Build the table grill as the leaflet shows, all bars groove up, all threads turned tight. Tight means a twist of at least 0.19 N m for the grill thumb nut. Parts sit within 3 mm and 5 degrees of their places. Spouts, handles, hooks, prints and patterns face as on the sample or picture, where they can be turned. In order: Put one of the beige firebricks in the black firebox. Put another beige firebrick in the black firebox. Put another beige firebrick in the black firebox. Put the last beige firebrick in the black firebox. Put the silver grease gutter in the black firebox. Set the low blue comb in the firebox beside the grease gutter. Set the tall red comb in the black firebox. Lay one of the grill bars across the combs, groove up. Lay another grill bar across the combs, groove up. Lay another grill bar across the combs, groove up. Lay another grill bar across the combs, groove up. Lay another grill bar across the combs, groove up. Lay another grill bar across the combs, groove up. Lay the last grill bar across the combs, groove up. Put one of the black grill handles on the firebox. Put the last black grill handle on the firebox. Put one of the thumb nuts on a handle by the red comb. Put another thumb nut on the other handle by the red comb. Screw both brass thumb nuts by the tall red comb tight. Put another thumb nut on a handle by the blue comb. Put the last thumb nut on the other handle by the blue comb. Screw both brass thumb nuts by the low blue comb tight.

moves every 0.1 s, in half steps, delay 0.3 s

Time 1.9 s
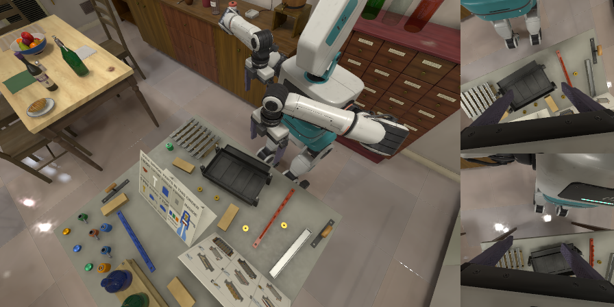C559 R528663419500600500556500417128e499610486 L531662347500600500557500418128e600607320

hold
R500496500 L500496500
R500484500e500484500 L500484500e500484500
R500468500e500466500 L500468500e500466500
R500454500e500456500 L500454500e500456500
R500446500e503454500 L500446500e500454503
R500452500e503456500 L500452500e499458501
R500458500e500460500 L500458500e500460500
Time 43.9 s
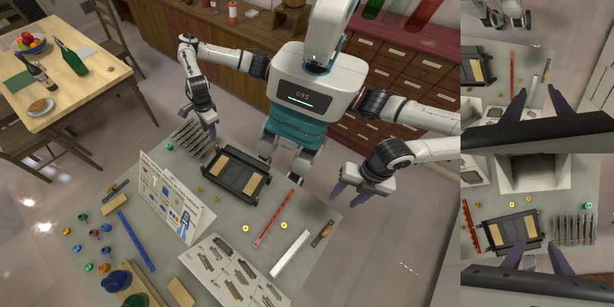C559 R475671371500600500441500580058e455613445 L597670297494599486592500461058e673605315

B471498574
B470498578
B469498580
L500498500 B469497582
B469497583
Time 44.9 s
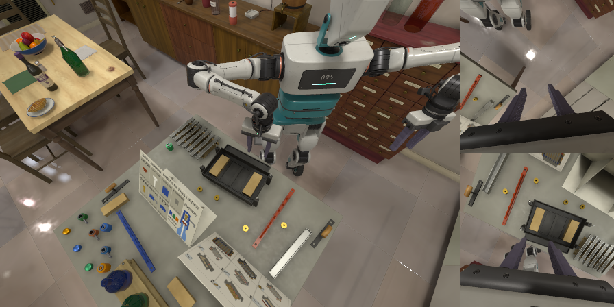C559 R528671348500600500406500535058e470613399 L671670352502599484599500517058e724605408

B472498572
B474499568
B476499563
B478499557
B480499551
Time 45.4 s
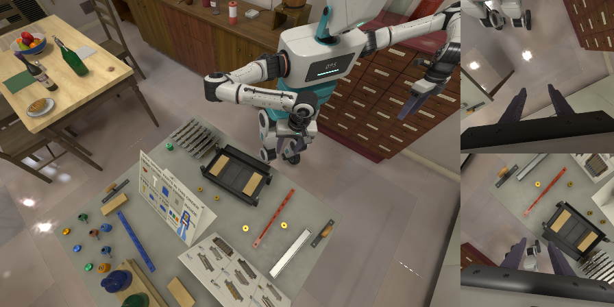C559 R557671349500600500400500507058e487613381 L693670394507599485590501545058e727606463

R498500499 L498500499 B483499544
B485499537
L499500497 B488499530
R498500499 B491500523
B495500515
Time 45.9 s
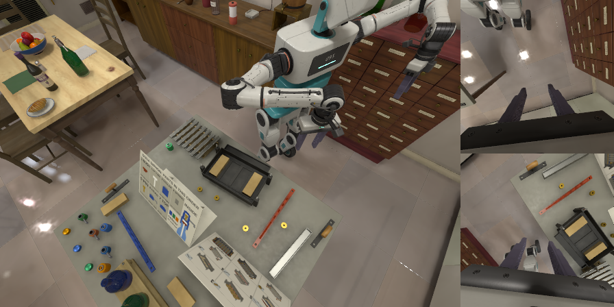C559 R576671354500600500401500487058e503613371 L700670425509599487579500561058e720605501

R498502499 L499502497
R498502499 B503500502
L499500497 B509500502
B517500505
B526501508
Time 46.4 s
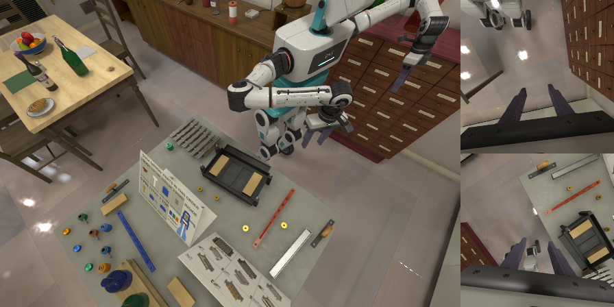C559 R581671356500600500402500481058e508613368 L701670434510599488575500566058e715605514

B533501511
B540500513
B546500514
B552501516
B557501518
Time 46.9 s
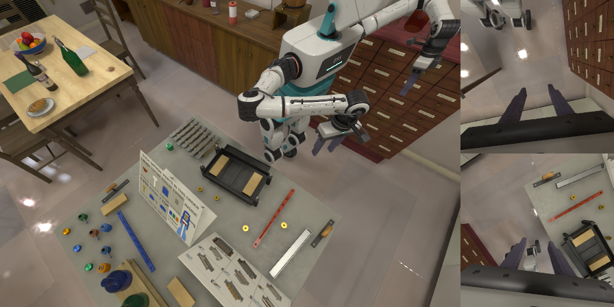C559 R592671345500600500402500478058e516613358 L709670426511599488573500568058e721605508

B562501519
B565501520
R501500498 B568501521
L502500501 B570502522
B571502522
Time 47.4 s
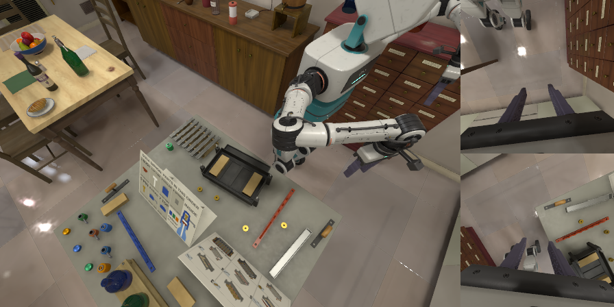C559 R618671321500600500404500472058e541613330 L730670409511599489569500573058e735605492

B571502522
B570501522
B568501521
B565501520
B562501519
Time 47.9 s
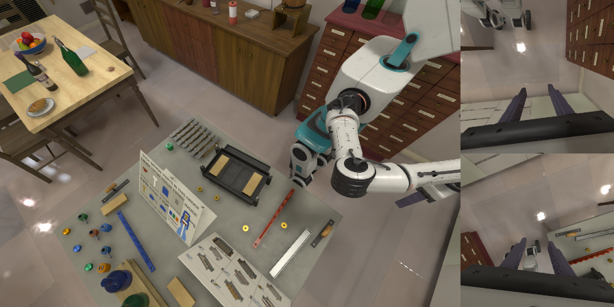C559 R654671292500600500407500464058e576613295 L758670390512599490562500578058e755605474

B558501518
B553501517
R499500501 B547501515
L499500501 B541501513
B534500511
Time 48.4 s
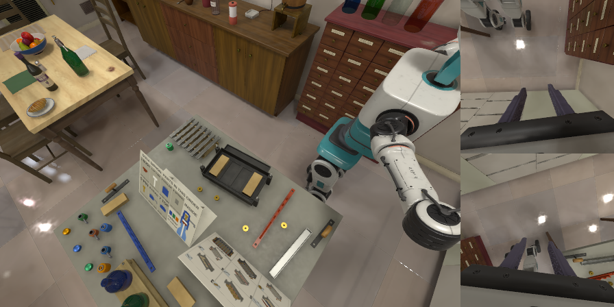C559 R687671270500600500410500457058e610613266 L784670375513599491556500583058e775605458

B526500508
B518500506
B511500503
B505500500
B504500494
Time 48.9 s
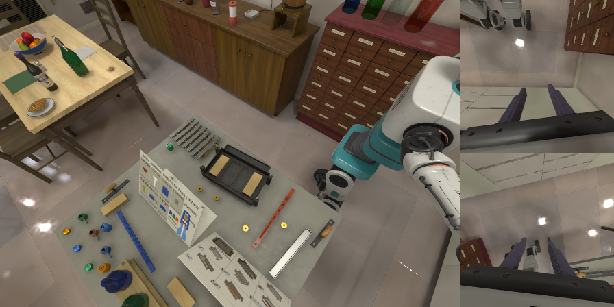C559 R706671258500600500412500453058e631613250 L798670367513599492553500585058e788605449

B509500486
B516500477
R502502496 L503502495 B522499469
B528499461
B533499453
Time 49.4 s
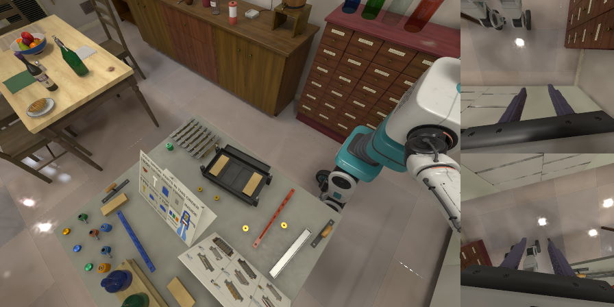C559 R706671255500600500411500455058e633613248 L801669362513599491555500584058e793605445

R499500499 B538498445
B542497439
L498500496 B546497434
B549497429
B552497425
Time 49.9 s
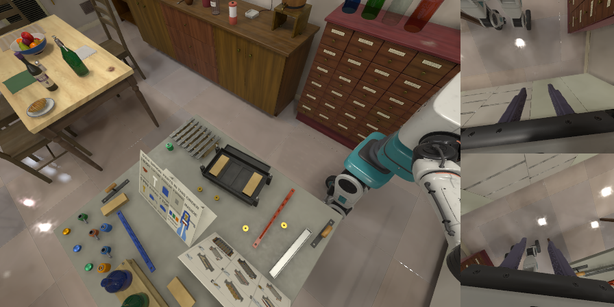C559 R697671240500600500404500472058e624613245 L809670328511599489568500573058e813605414

B553496422
R498502499 B555496420
B556496418
B556496418
B555495419
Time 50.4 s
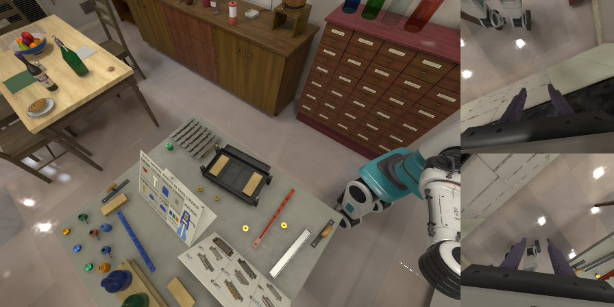C559 R678671219500600500400500499058e609613245 L810670273508599486586500551058e837605355

B554496421
B553496423
B551497427
B547497432
B543497437
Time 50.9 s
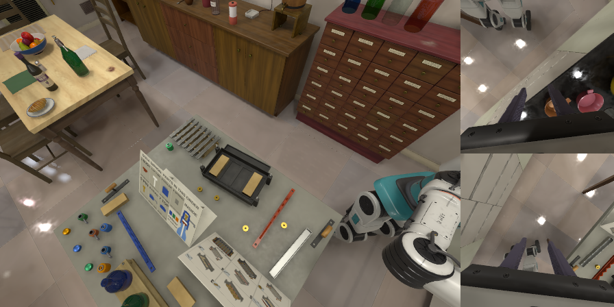C559 R650671204500600500405500530058e592614249 L792670215503599485597500523058e843605285

B539498442
B535499449
B530499457
R502498500 L502500502 B524499465
B518499473
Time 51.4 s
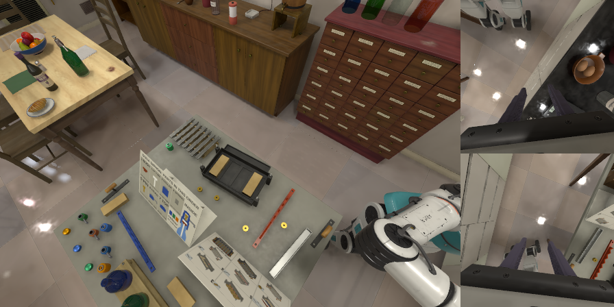C559 R625671198500600500415500552058e580614256 L766670174500599484600500498058e832605228

B513500481
R502500501 L502498501 B507500490
B504500496
B508500495
L501500502 B517500489
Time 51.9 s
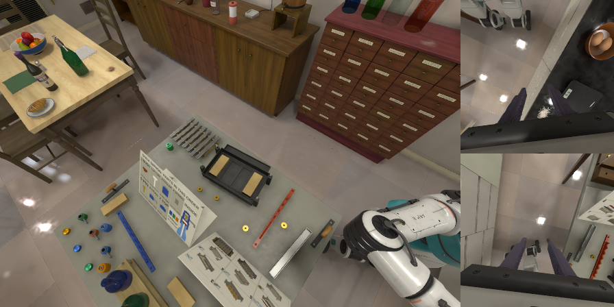C559 R614671197500600500421500561058e575613261 L752670158498599484599500487058e822605201

B528500482
R498502494 B538499477
B545499472
L497500497 B552498467
R498502501 B558498463
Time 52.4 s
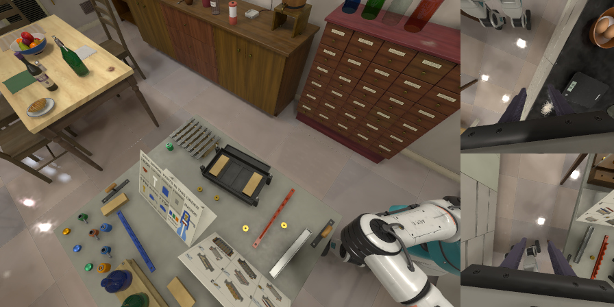C559 R609671193500600500423500564058e573613259 L745670149497599484599500483058e817605191

B562498460
B565498458
B568497457
B569497456
B568497456
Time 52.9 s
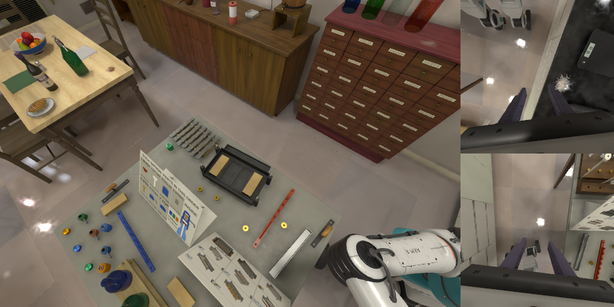C559 R589671178500600500433500574058e563614249 L717670116495599485595500470058e796605150

B566497457
B563498460
B558498463
B553498466
B546498470
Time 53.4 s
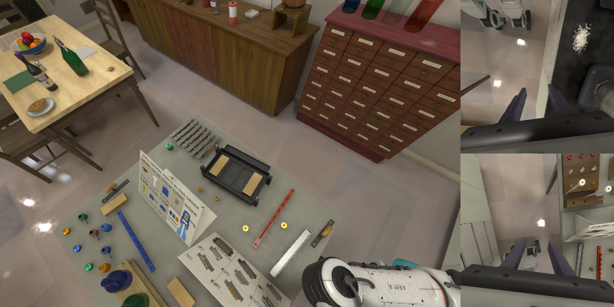C559 R562671165500600500446500584058e548614239 L678670082493599486589500455058e761605103

B538499475
R501498502 B530500481
L504500502 B521500487
R503498500 B511500493
hold
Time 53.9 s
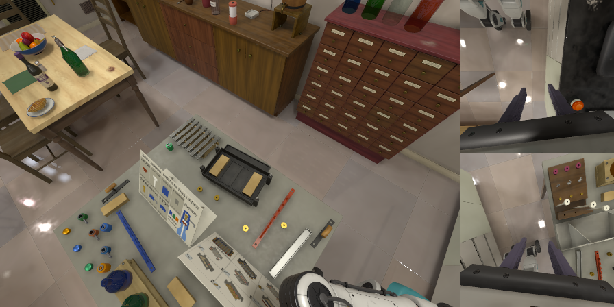C559 R541671158500600500456500590058e536614233 L648670063491599487583500445058e731605072

hold
hold
hold
hold
hold
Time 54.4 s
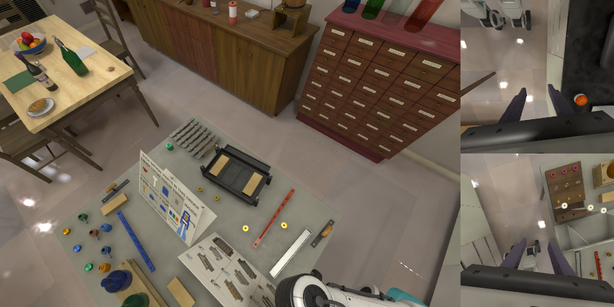C559 R539671157500600500457500590058e533613232 L643670060491599487582500443058e724605066

hold
B502500499
B507500495
B516500488
B526500482
B535499476
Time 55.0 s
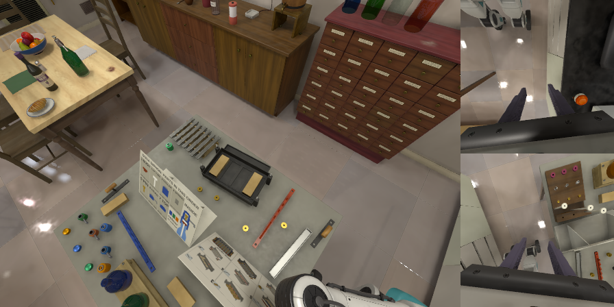C559 R538671157500600500458500591058e533613232 L643670060491599487582500443058e724605065

B543499470
L497500500 B549498465
R499502501 B555498461
B561498458
B565497455
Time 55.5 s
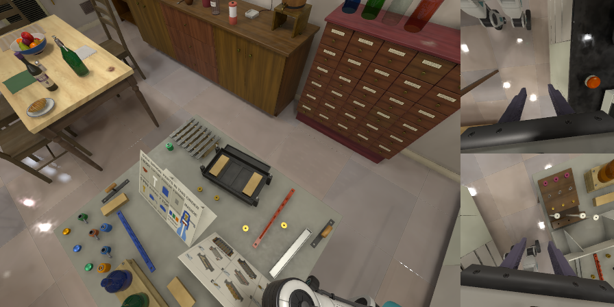C559 R524671155500600500466500594058e526613230 L620670049490599488577500436058e705605050

B567497452
B568497451
L499500502 B569497451
B568497452
B566497454
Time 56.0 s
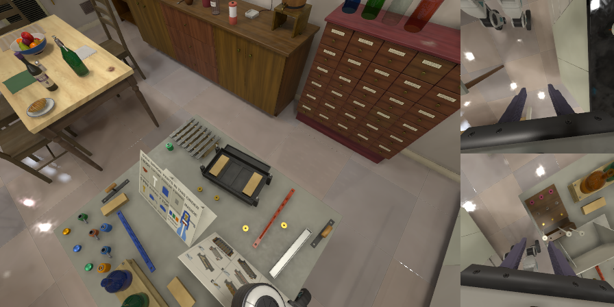C559 R496671155500600500482500598058e512614229 L572670034488599490565500424058e658605022

B563497456
B558497459
B552498462
B546499467
R502498501 B539499473
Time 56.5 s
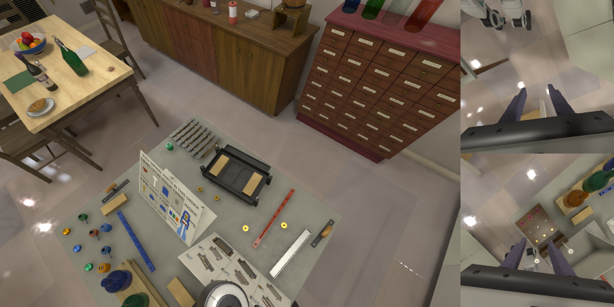C559 R467671160500600500500500600058e495614230 L521670028486599492551500414058e602605000

B531499479
B522500484
R502498499 L504498499 B513500491
B504500496
B500500493
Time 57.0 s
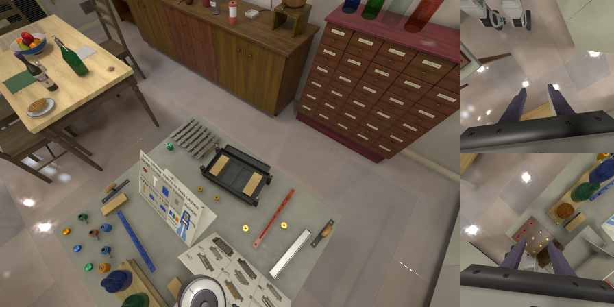C559 R450671166500600500510500599058e485614232 L489670028486599494541500409058e564605000

B500500483
B502500472
R497502503 B503500462
L498500502 B503500453
B503500445
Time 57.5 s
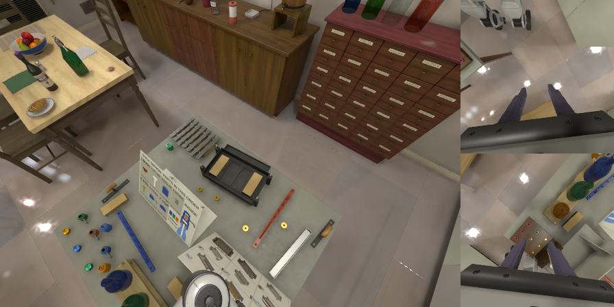C559 R451671170500600500515500599058e486613234 L483670031485599494537500407058e556605000

L500500502 B503500437
B504500431
R502500500 B504500426
L500500502 B504500423
B504500421
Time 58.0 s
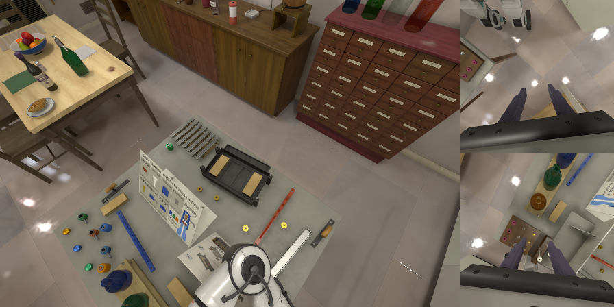C559 R461671192500600500535500594058e506614246 L464670049484599497517500402058e529605000

R500500502 B505500421
B505499422
B504499424
B503500428
B503500434
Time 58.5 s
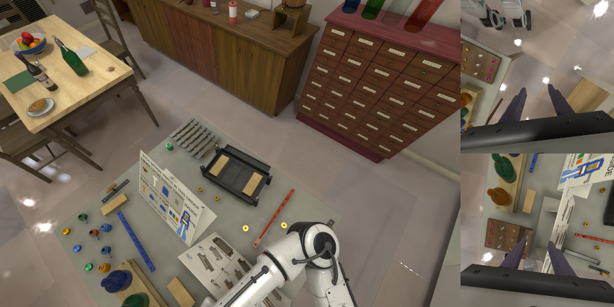C559 R483671218500600500560500580058e542614257 L445670081484599502488500401058e491605009

L499500498 B503500441
B503500448
R499500498 B503500456
R499500498 L501500497 B502500466
B501500477
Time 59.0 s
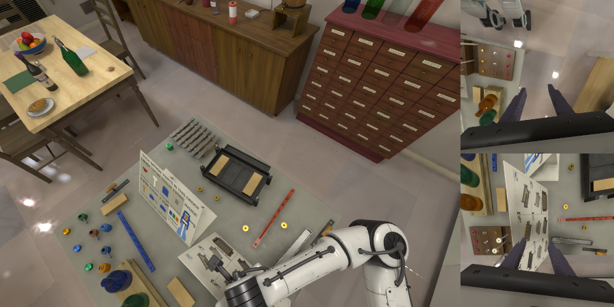C559 R507671235500600500579500562058e576614258 L436670112485599506463500407058e461605032

B501500487
R497500500 L499500498
R497500500 L499500498
hold
hold
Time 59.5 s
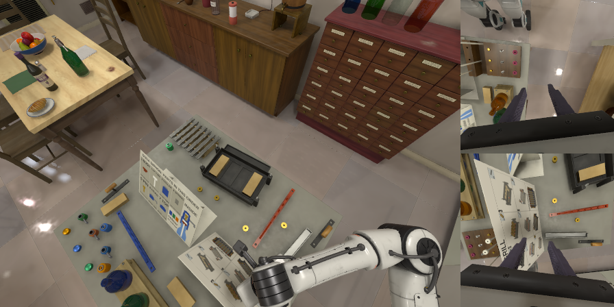C559 R518671240500600500584500554058e591614255 L435670124486599507454500411058e451605044

hold
hold
hold
L501502509500492500514
L503504518500484497500
L505506528499476496500
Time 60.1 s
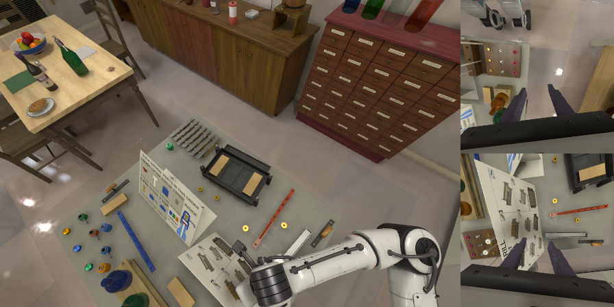C559 R517671240500600500584500554058e590614255 L434670123486599507455500411058e451605044

L505506535499468496500
L508508539499464496500
L507508541501464494500
L506508540502464496500e493476549
L506508540502464496500e496476550
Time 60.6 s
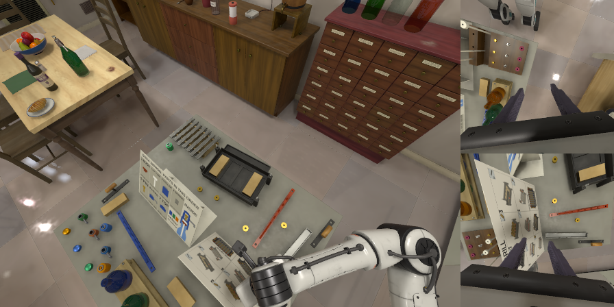C559 R517671240500600500584500554058e590614255 L435671130488599504474501403072e448601051

L507508541501464494500
L508508543501462494500
L507508541501462494500
L507508541501464494500
L507508541502464496500
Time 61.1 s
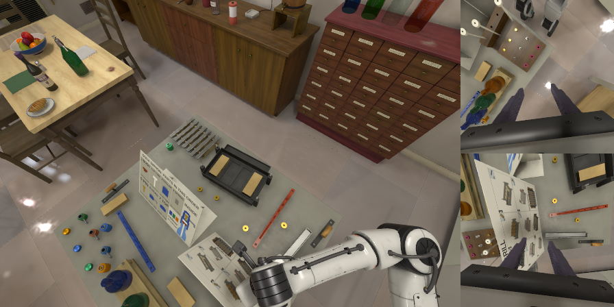C559 R517671240500600500584500554058e590613255 L437673141491600501509501400072e446595065

L507508541502464496500
L507508541502464496500e504492547
L508508543502464496500e505492545
L508508543502462496500e505496541
L507510541505462497500e502498538
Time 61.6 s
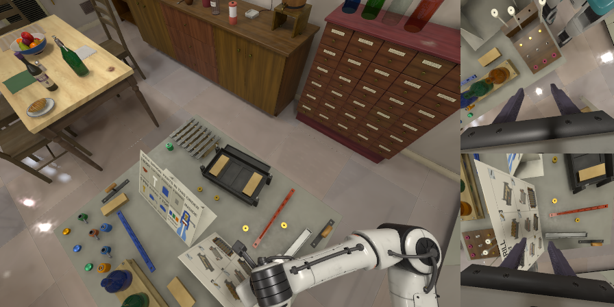C559 R517671240500600500584500554058e590613255 L439676153496600499543501410072e445593078

L506510543505464497500
L506508543505464497500
L507510544503464498500
L507510544504464499500
L506508543506464498500
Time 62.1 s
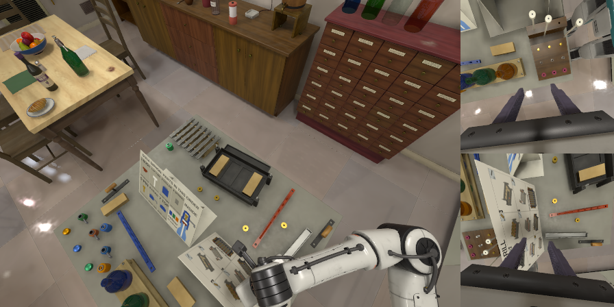C559 R517671240500600500584500554058e590613255 L441678164500600501572501430072e446592090

L506508543505462497500
L507510544505462497500
L507510544505464497500
L506508543506464498500e514498534
L506508543504464499500
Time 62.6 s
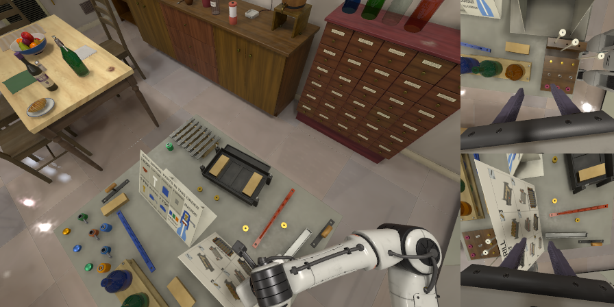C559 R517671240500600500584500554058e590613255 L443681176501600505592501460072e448593100

L505508545504464499500
L507510544504464499500
L506510543506462501500
L503508542506462501500e505512528
L504510544506464501500e505516528
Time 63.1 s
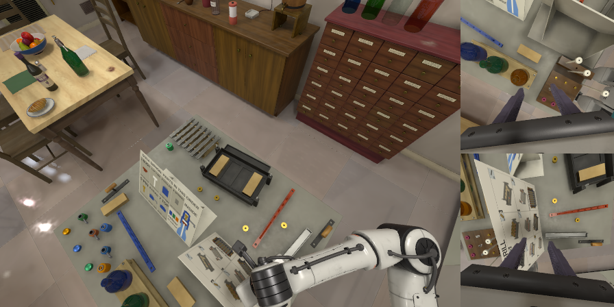C559 R517671240500600500584500554058e590614255 L445683188500600509600500494072e451593110

L504514544506464501500
L504522544506462501500
L504532544506462501500e512520538
L503548542505464504500e509534540
L503560542505464504500e511540544
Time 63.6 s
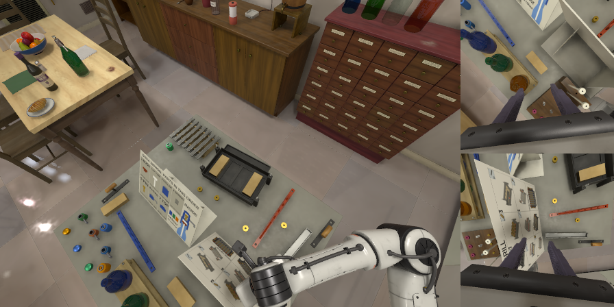C559 R517671240500600500584500554058e590614255 L446686200496599513596500529072e454596119

L503576542504464502500e510554545
L502586540504464502500e505570545
L504594537505468504500e502584540
L503592532505472504500e501588529
L502574520504482502500e501574522
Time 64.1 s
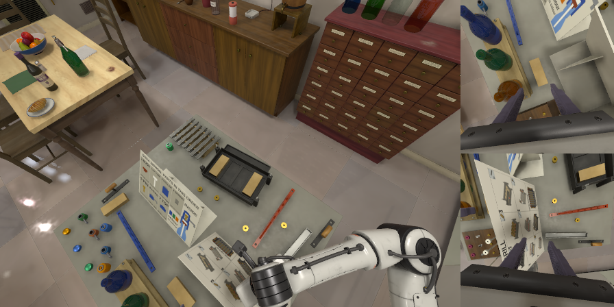C559 R517671240500600500584500554058e590614255 L447703212489598514580500560072e457606131

L499552508501492502500e503546510
L498526501
hold
hold
hold
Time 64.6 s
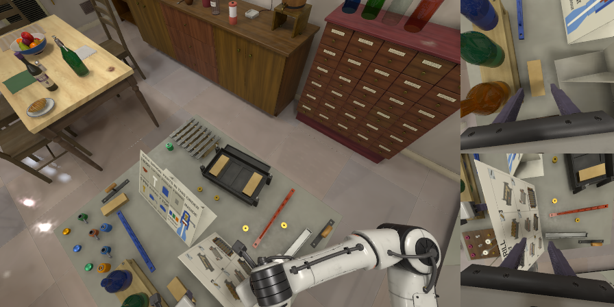C559 R517671240500600500584500554058e590614255 L447722217485598514568500573072e458626139

L500500500
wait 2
L499514498
L497530500
L499540498e497534500
L500540500e496538498
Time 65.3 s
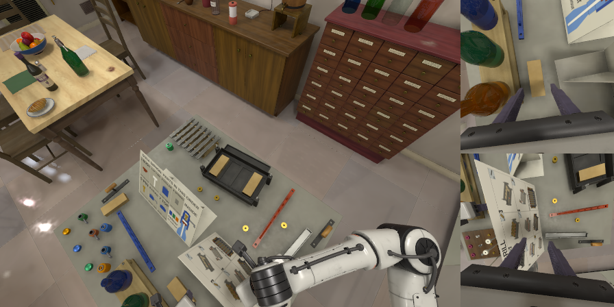C559 R517671240500600500584500554058e590614255 L447722217485598514568500573072e458627139

L499538498e501530502
Re500502500 L498532501e502524503
L501518502
L501506502
L500500500
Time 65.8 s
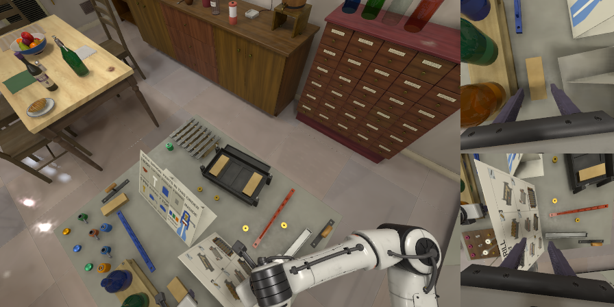C559 R517671240500600500584500554058e590614255 L447733217485598514568500573072e458635139

hold
L500500500
L500510500
L500520500
L500524500503498500500
L500524500
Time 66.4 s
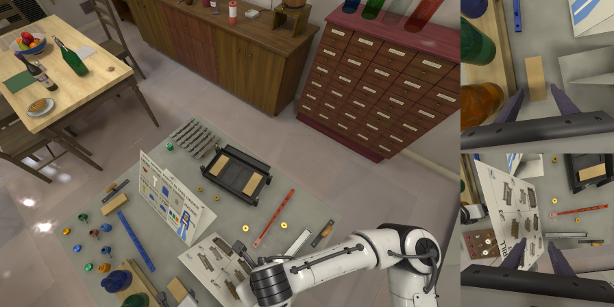C559 R517671240500600500584500554058e590614255 L447734217485598514568500573072e459637139

L499522498500500500500
L500518500
hold
L500504500
hold
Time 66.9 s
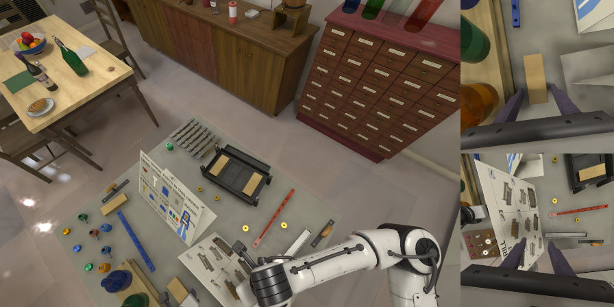C559 R517671240500600500584500554058e590614255 L447741217485598515568500573072e459641140

L500500500500500500460
L500500500500500500460
L500500500500500500460
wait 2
L500500500500500500460
L500500500500500500490
L500500500500500500490
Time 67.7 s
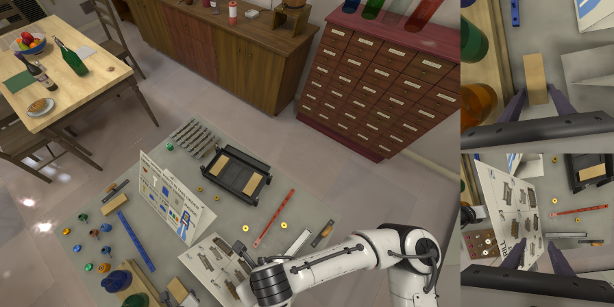C559 R517671240500600500584500554058e590614255 L447741217485598515568500573052e460642140

L500500500500500500490
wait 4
L500480500
L500458500
L496434498
L498422494
L495408486
L495402479
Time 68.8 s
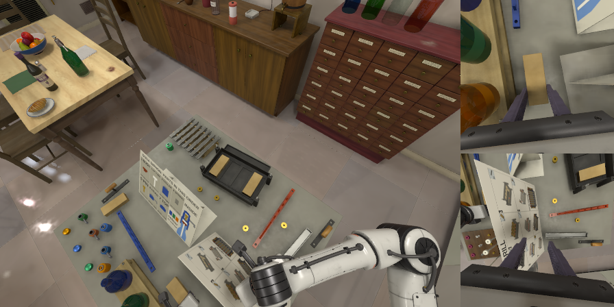C559 R517671240500600500584500554058e590614255 L447737217485598514568500573049e459639140

L492398471
L491400463
L488400459
L489402456
L488406452
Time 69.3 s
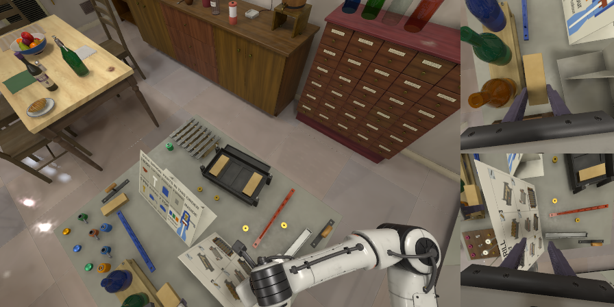C559 R517671240500600500584500554058e590614255 L446713212485598515568500573049e453621132

L485414444
L479430429
L477446416
L475460405
L474470401
